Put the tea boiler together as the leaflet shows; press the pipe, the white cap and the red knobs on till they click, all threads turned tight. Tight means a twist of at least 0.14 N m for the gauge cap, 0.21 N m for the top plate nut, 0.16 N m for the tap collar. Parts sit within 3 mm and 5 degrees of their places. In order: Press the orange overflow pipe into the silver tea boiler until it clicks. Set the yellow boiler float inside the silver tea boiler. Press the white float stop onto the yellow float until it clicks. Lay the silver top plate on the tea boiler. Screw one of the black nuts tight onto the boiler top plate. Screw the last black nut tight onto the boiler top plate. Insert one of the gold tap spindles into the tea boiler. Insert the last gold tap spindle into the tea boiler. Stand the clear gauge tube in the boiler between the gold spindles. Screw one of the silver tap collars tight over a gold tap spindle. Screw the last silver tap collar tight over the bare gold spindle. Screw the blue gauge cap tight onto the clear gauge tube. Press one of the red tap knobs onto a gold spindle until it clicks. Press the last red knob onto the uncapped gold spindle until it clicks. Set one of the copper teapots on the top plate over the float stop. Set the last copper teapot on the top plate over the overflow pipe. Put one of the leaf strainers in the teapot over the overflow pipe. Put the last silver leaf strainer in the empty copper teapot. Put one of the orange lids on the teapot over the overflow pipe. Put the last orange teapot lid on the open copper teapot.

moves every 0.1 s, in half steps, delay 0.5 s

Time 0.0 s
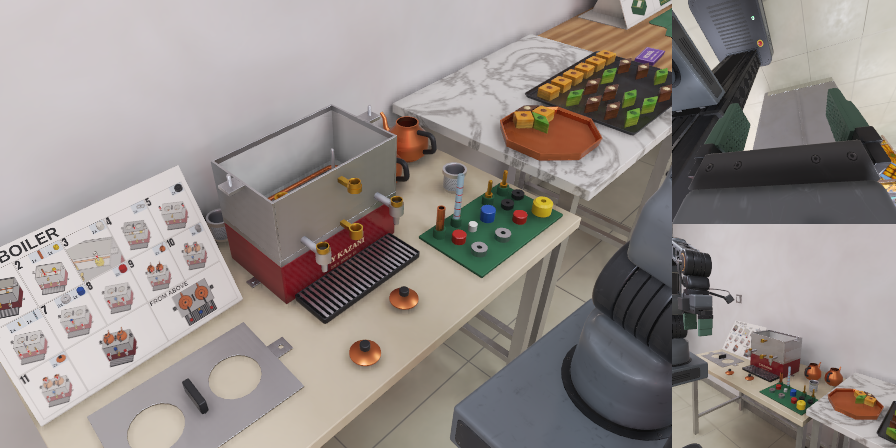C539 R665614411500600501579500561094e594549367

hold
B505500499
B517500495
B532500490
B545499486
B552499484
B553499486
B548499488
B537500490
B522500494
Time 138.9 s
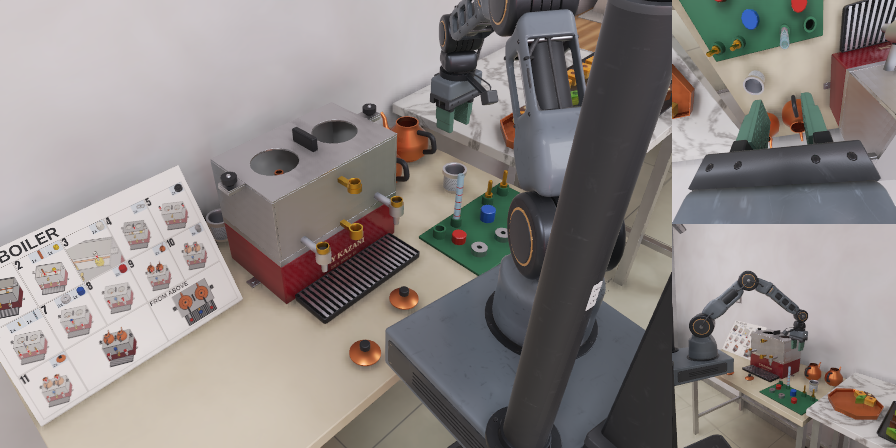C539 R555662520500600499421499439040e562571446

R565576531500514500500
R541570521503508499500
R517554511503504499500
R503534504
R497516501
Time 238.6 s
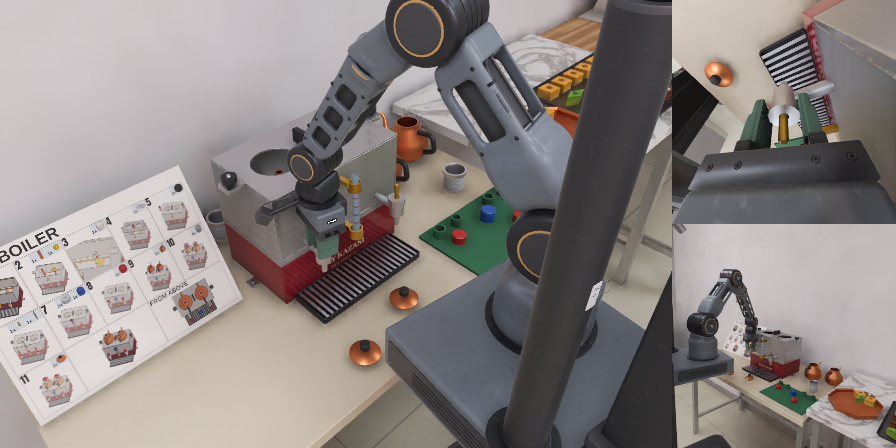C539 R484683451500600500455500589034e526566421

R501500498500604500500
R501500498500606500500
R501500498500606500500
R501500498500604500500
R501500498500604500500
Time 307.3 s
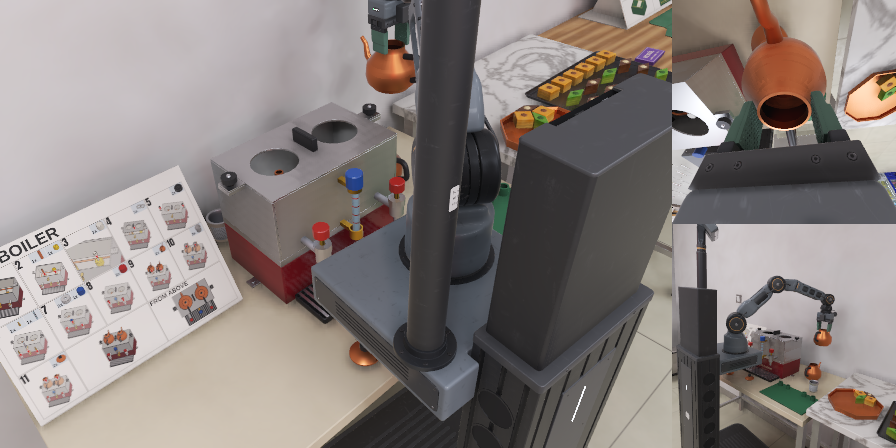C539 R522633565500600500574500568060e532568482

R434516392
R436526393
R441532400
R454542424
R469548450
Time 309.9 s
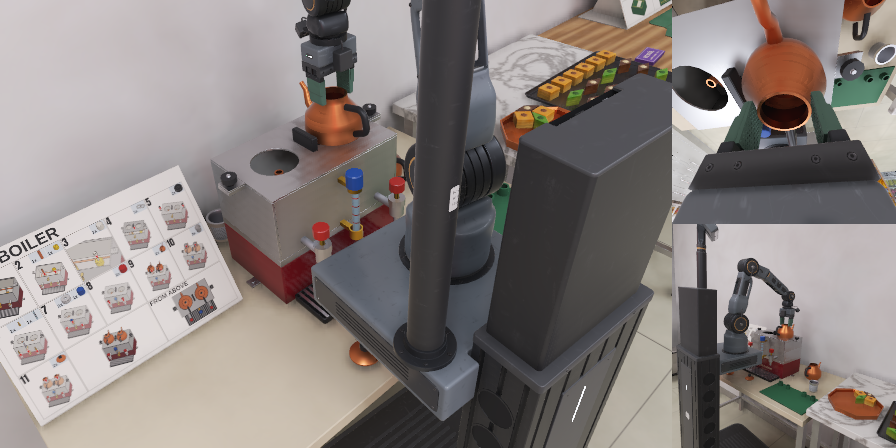C539 R490636510500600500574500567060e530550444

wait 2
R500496500
R500484500
R503468504
R510450519
R520444540
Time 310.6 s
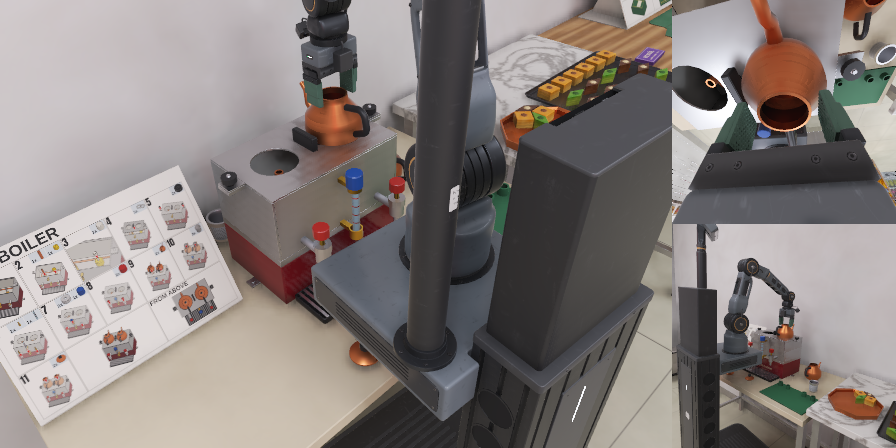C539 R490636510500600500574500567076e529550444

R538476571
R551516596
R558536609
R560540610
R559544607
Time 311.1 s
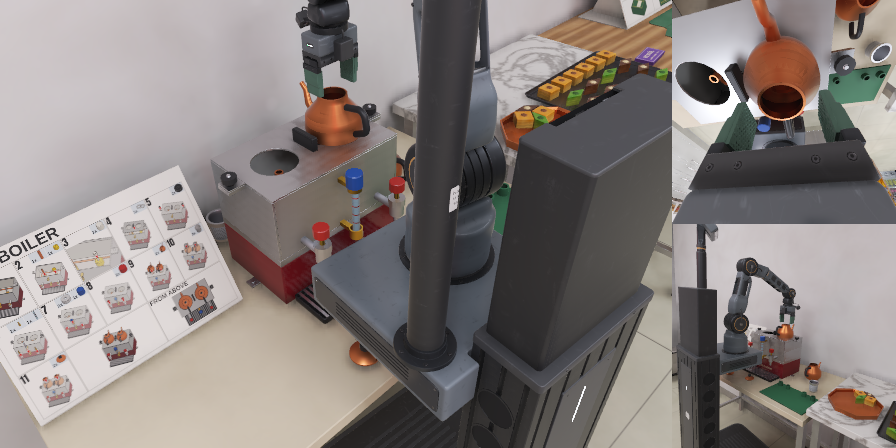C539 R491629512500600500574500567076e531550443

R555554603501502498500
R546576589
R538596569
R524614544
R511626522
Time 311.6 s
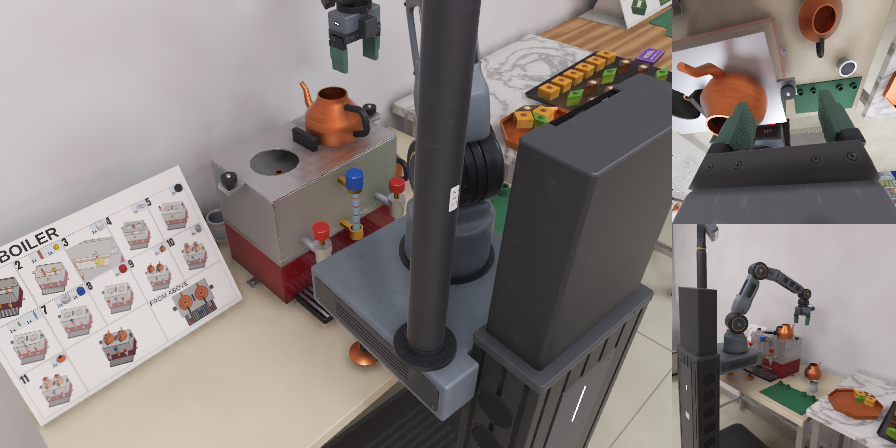C539 R504631537499600499574501567076e529555460

R503630506
R500630500
R498620499502500501500
R498600499
R500570500
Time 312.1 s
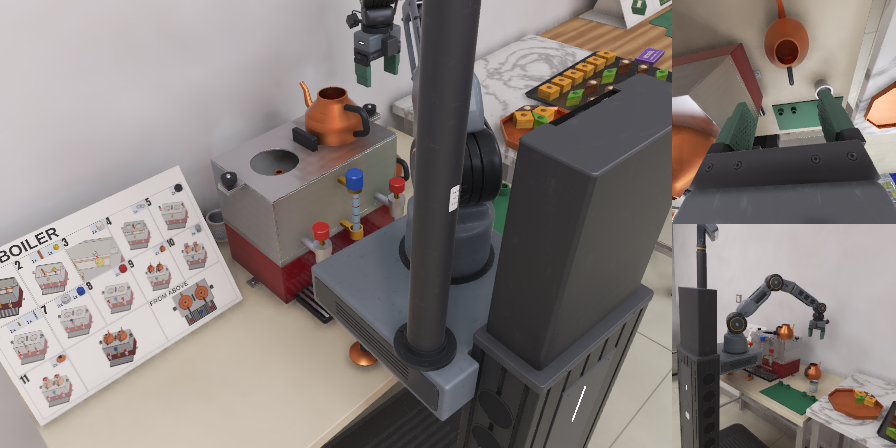C539 R516653559500600499575501567076e529569482

R500542500
R500520500
R501508498
R500502500
hold
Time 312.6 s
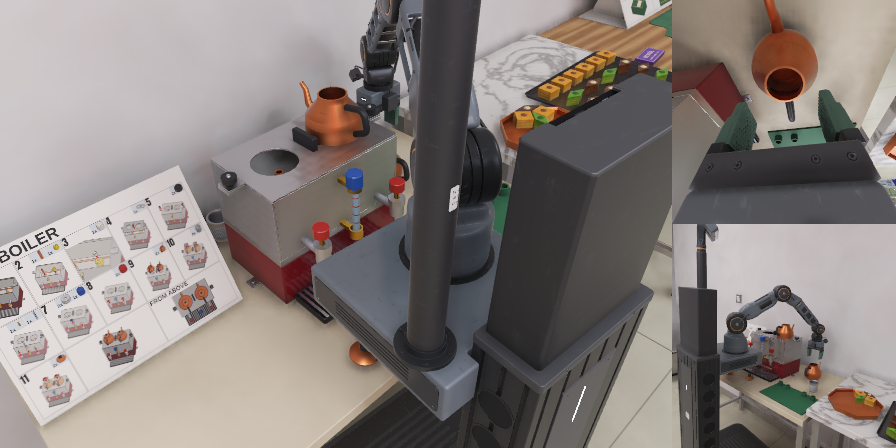C539 R516686559500600500575500567076e527583494

hold
hold
R500512500
R500524500
R500528500
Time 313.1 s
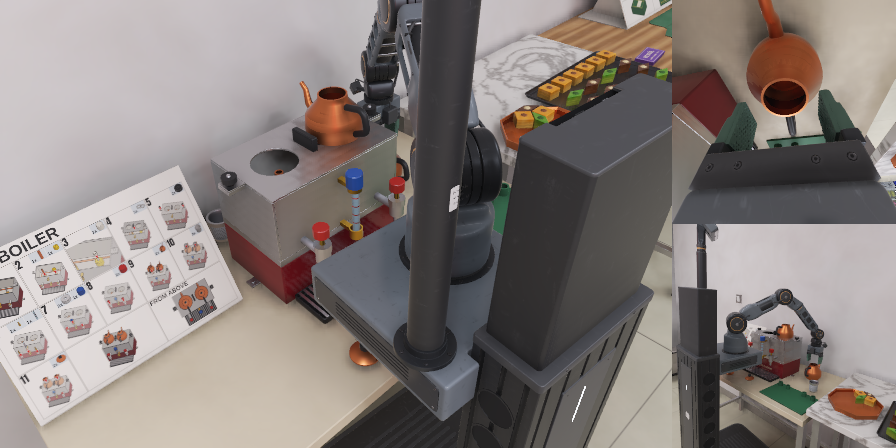C539 R516692560500600500575500567076e527586496

R500524500500498500500
R500514500
hold
hold
R500500500
hold
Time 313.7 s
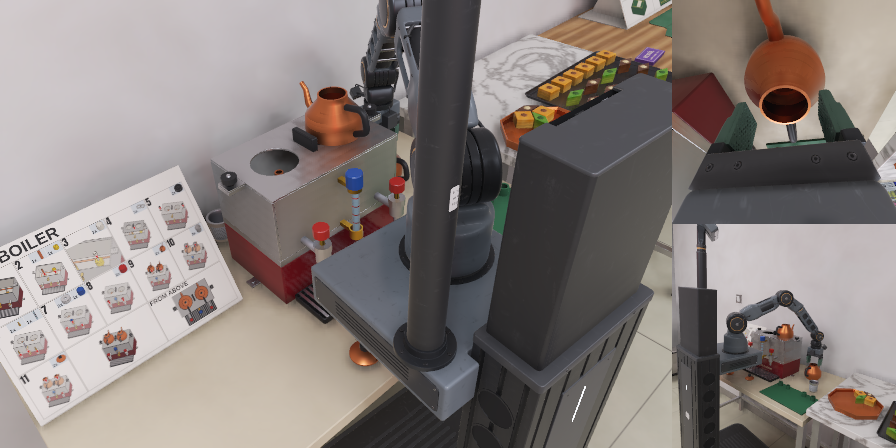C539 R516697560500600500575500567076e527589498

R500500500500500500460
R500500500500500500460
R500500500500500500460
hold
R500500500500500500460
R500500500500500500460
R500500500500500500490
R500500500500500500490
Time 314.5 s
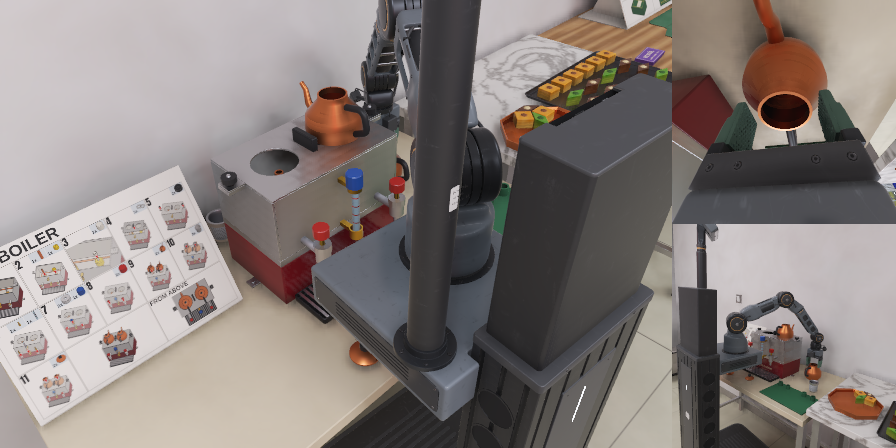C539 R516699560500600500574500567076e527590498

R500496500500500500490
R500494500
R500488500
R500480500
R500464500
R500442500
R500418500
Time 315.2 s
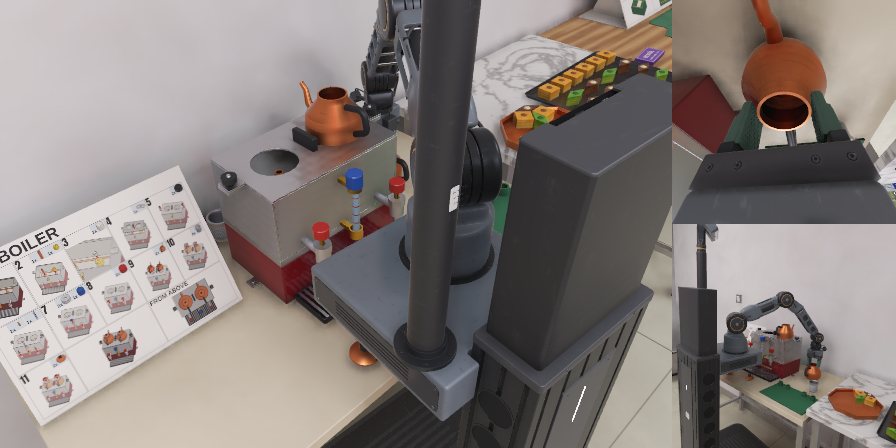C539 R516699560500600500574500567060e527590498

R500398500
R500384500
R500376500
R499374497
R495376493
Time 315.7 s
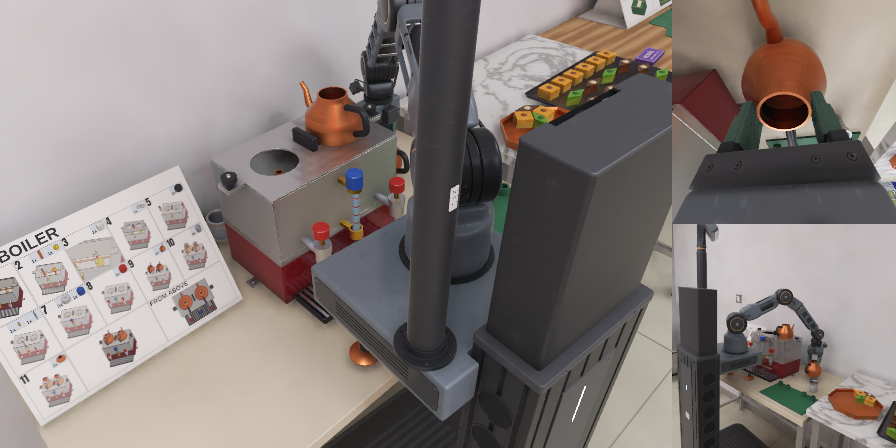C539 R516690560500600500574500567060e527585496

R487380482
R477382470
R467388458
R460396448
R453404438500502500500
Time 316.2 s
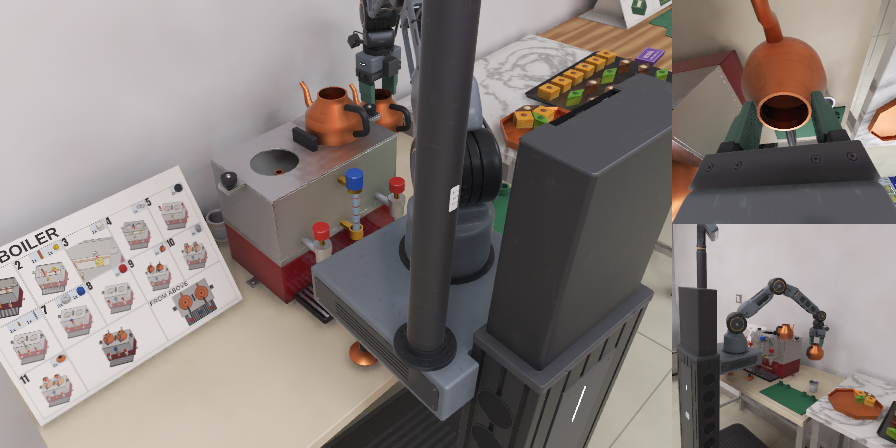C539 R516659559500600500574500567060e529571484

R448410430
R446414427
R444416426
R441426422
R436438415
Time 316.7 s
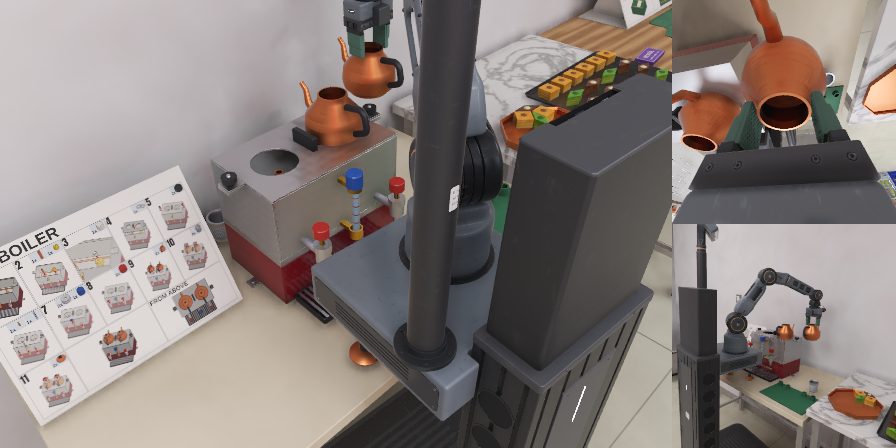C539 R509628550500600500574500567060e529559469

R431456408
R426476403
R424498402
R426516403
R428532404
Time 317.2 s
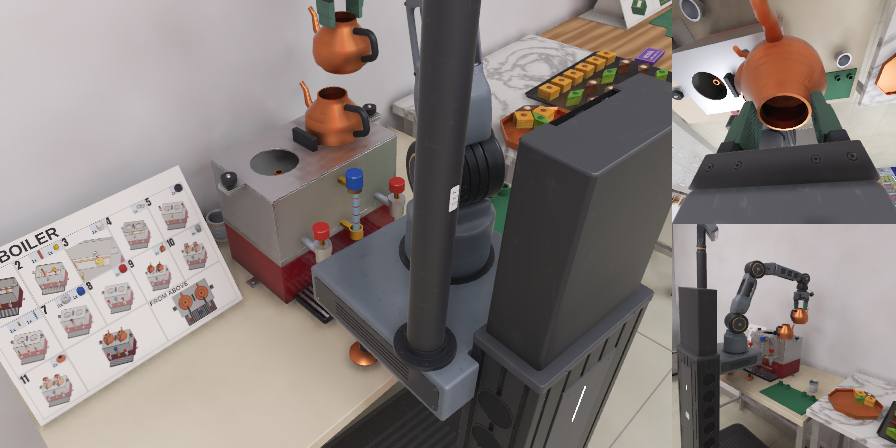C539 R494604529500600500574500567060e528552451

R431546408
R441566422
R457586444
R473594466500500500500
R489586483
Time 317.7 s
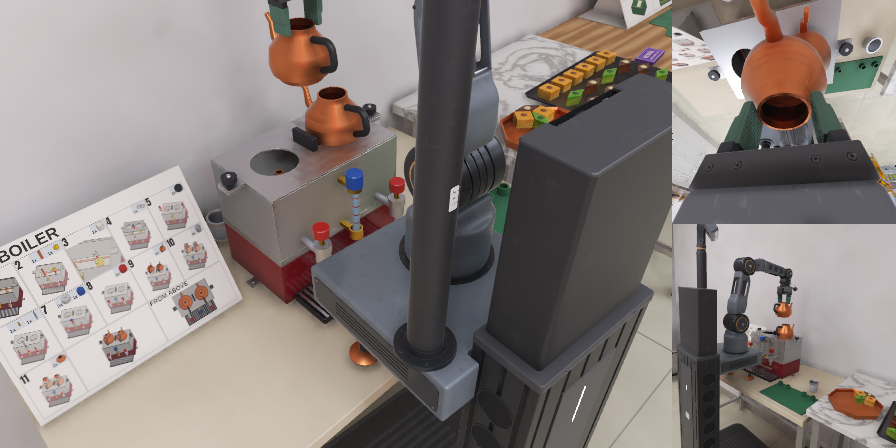C539 R475600503500600500574500567060e531549438

R497566494
R500542500
R500522500
R500510500
hold
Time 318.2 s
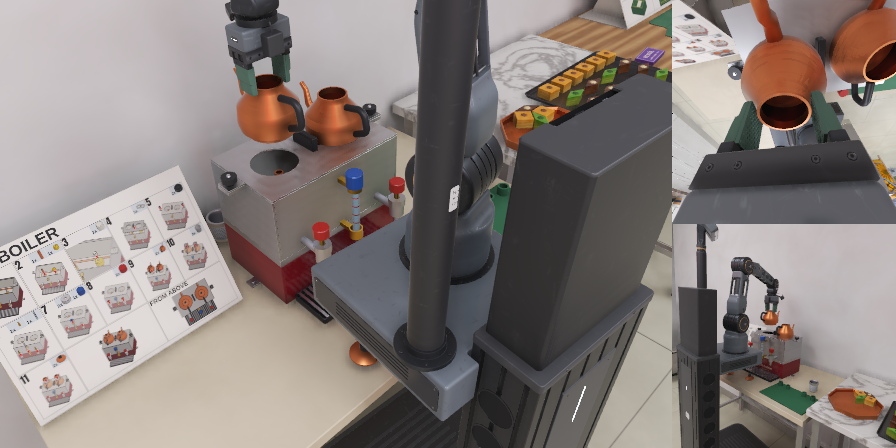C539 R462619484500600500574500567060e529549436

hold
hold
R500502500497498496500
R500506500494498495500
R499510502
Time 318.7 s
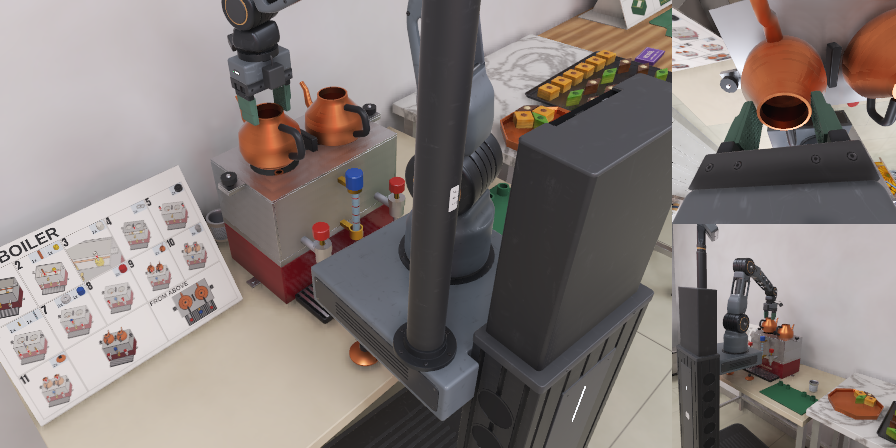C539 R461630484500600500575500567060e526550438

R499512502
R500514500
R500516500
R501514498
R501510498
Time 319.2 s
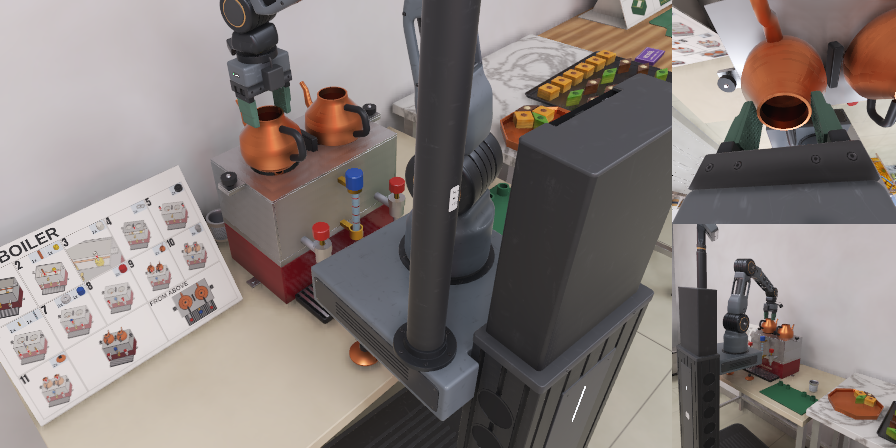C539 R461631484503600497574500567060e525550439

R500504500
hold
R500502500501498498500
hold
R500498500500500500500
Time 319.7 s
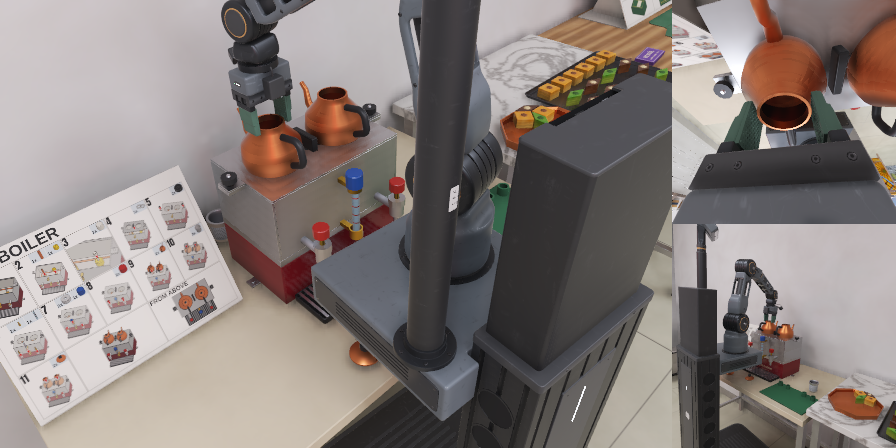C539 R461636484502600498574500567060e523550440

hold
hold
hold
R500500500500500500515
hold
hold
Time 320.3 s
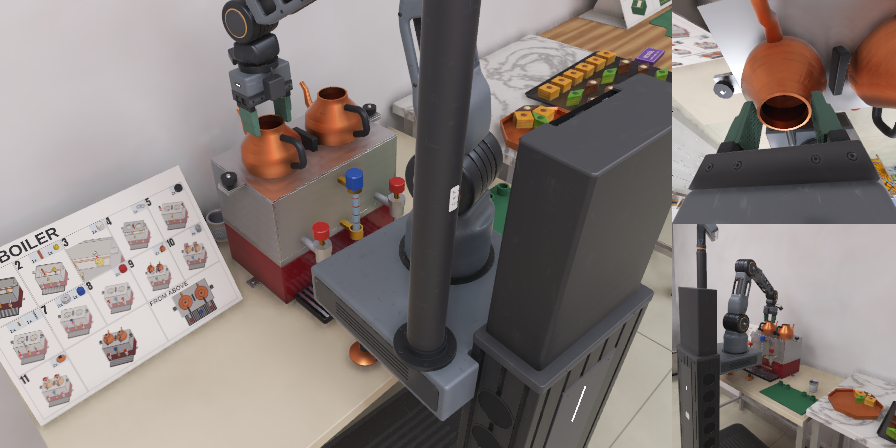C539 R461636484502600497574500568060e523550440

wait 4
R502488501
R504474502501500498500
R520460513501506498500
R544452527500514500500
R574454545502524501500
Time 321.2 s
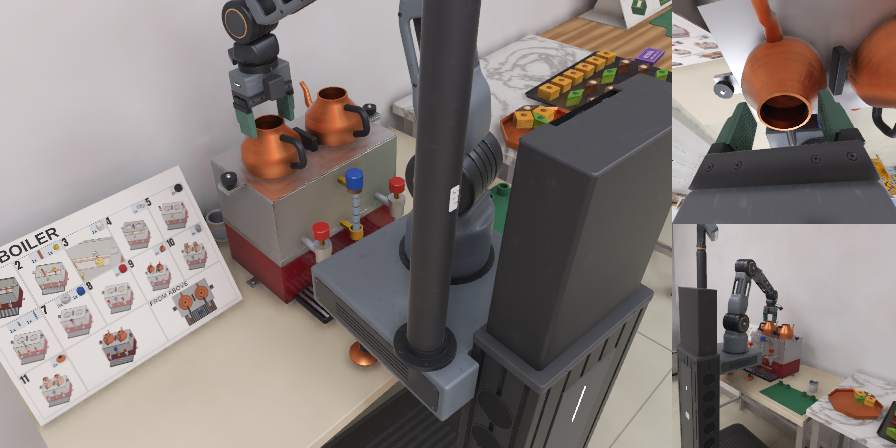C539 R461636484502600497574500568075e523550440

R597466557503532499500
R605474563501534498500
R608476565501534498500
R610484566503536499500
R610496566503536499500
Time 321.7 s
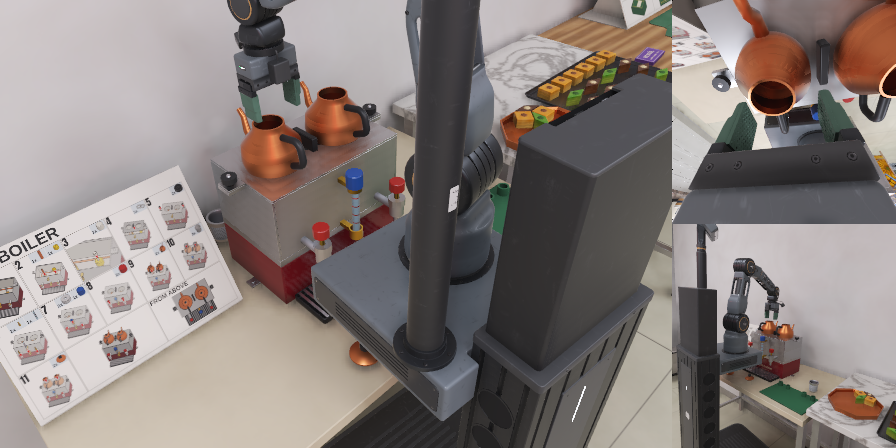C539 R466628487502600497577500564075e527549438

R607514567501536498500
R606530566501534498500
R601548561503532499500
R596564559503530499500
R587578554501528498500
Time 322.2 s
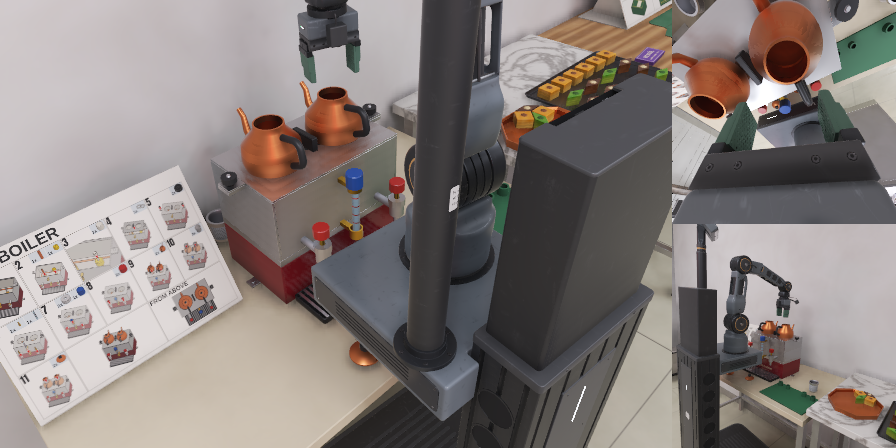C539 R494620504501600498593499536075e535548434

R582588551501526498500
R578594549503526499500
R576596548503526499500
R575596546502524501500
R575596546502524501500
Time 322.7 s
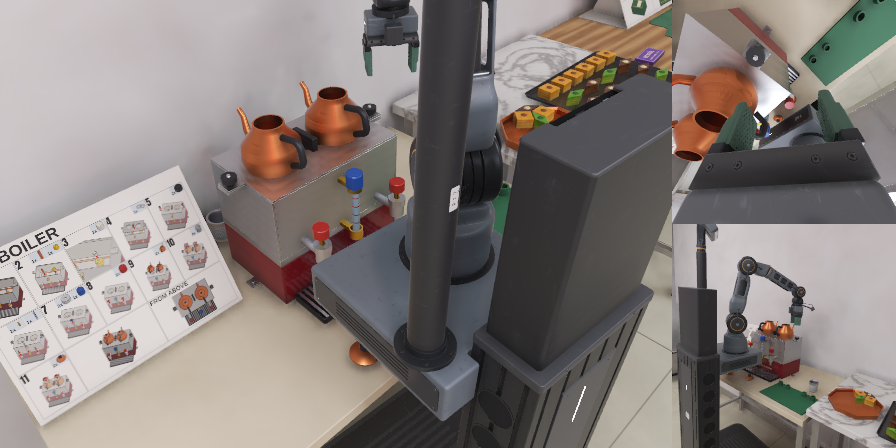C539 R522630522501600499600499505075e535550444

R572598544503524499500
R567602544501522498500
R556612536501518498500
R543620527503514499500
R525616517502508501500
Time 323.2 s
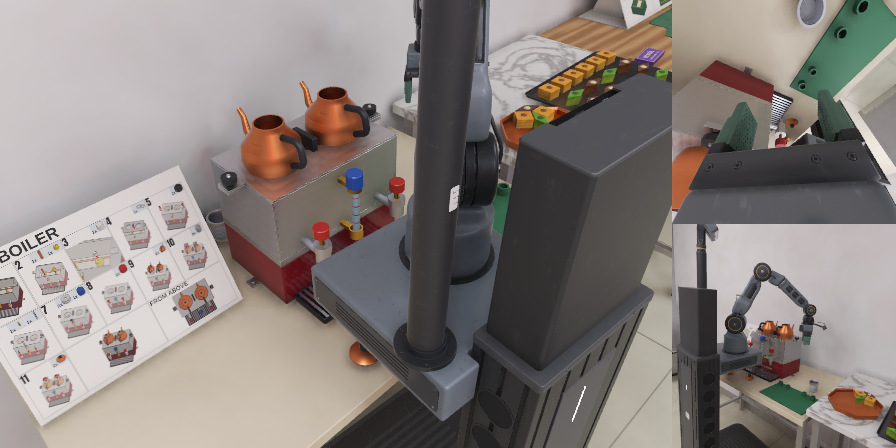C539 R544655535500600499598500481075e540557465

R512604508
R502578501501502498500
R498550499
R497526501
R499512502
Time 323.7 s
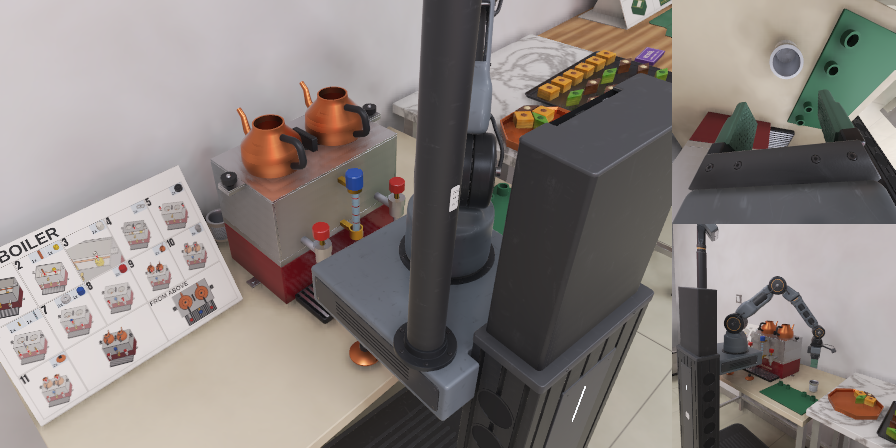C539 R561684546500600500593500463075e549574486

hold
hold
R502512501
R504524502
R502528501
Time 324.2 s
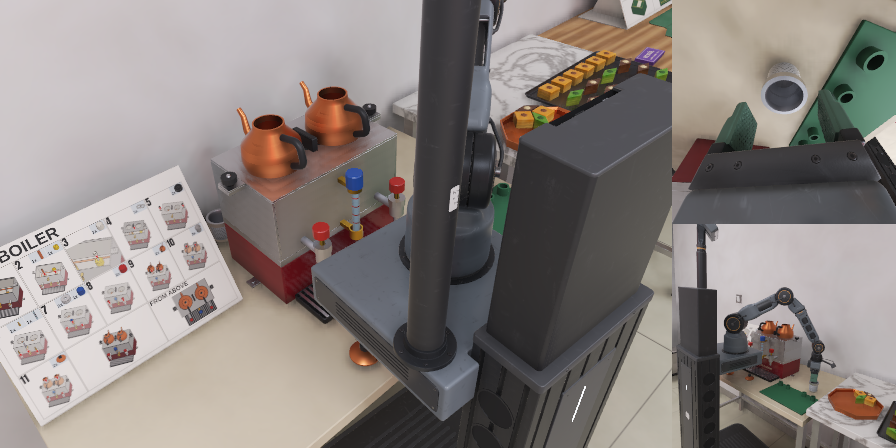C539 R562702547500600500592500461075e552585495

R500526500
R499514502
hold
R500500500
hold
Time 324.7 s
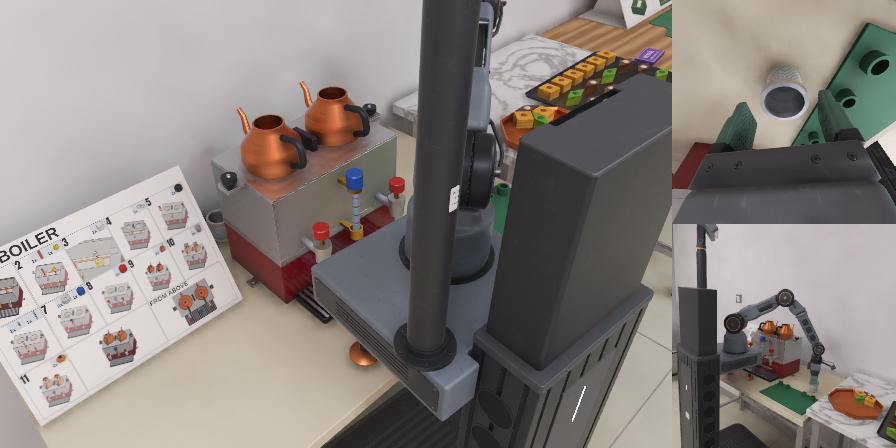C539 R562705547500600500592500461075e552588496

R500500500500500500460
R500500500500500500460
R500500500500500500460
hold
R500500500500500500460
R500500500500500500460
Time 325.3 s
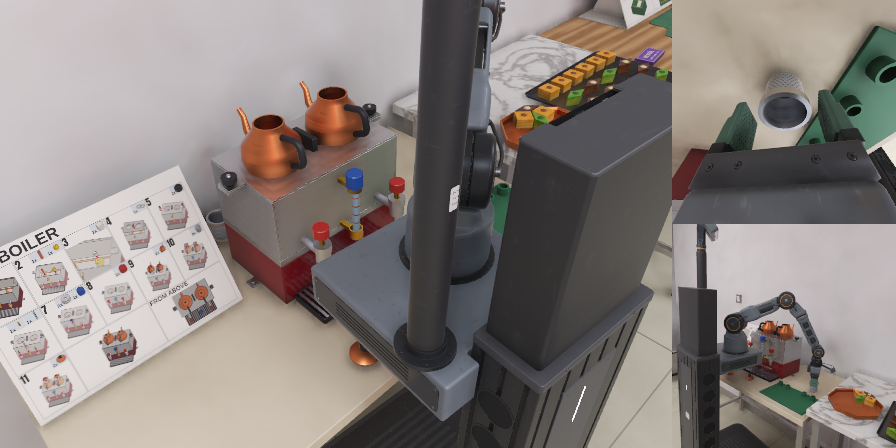C539 R562709547500600500592500461075e552590498

R500500500500500500490
R500500500500500500490
R500498500500500500490
R500496500
R500490500
R500482500
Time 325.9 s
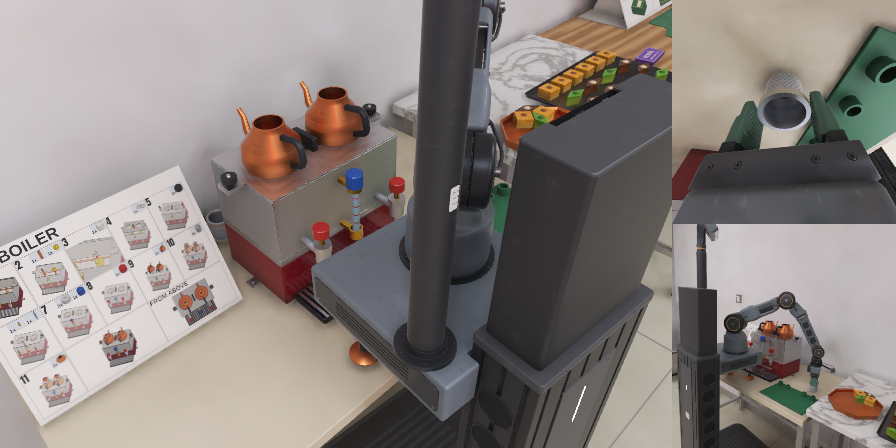C539 R562709547500600500592500461058e552590498

R500472500
R498444499
R496416498
R490394493499496502500
R481384485499492502500
R468382479500490500500
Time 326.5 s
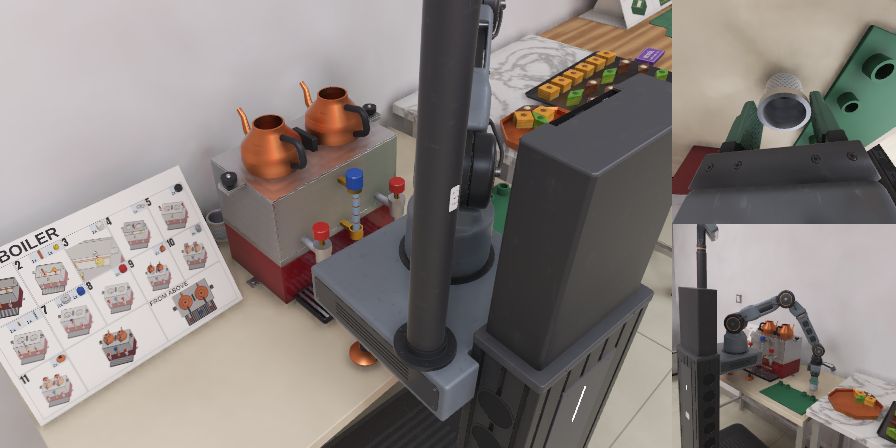C539 R562706547500600500592500461058e552589497

R457386473500488500500
R447392468498484499500
R438398463498480499500
R433402461499478502500
R433402459499478502500
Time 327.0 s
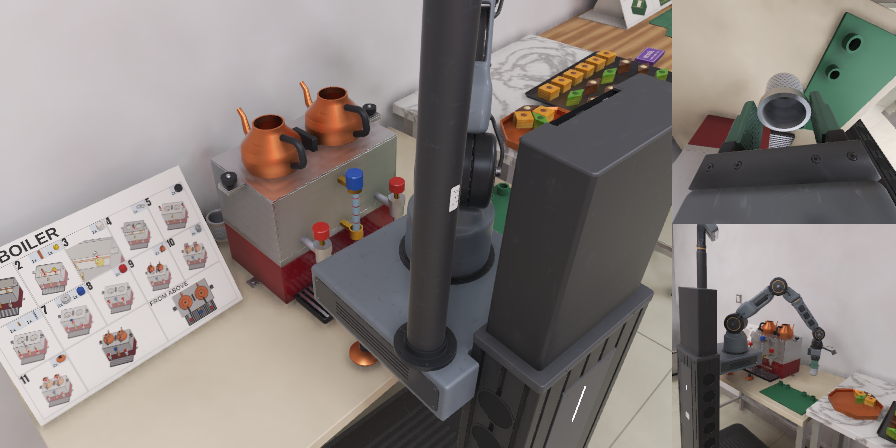C539 R559679545500600501593500464058e549573486

R433402459498478499500
R431402460498478499500
R431402460499478502500
R432404458499478502500
R426410455500476500500
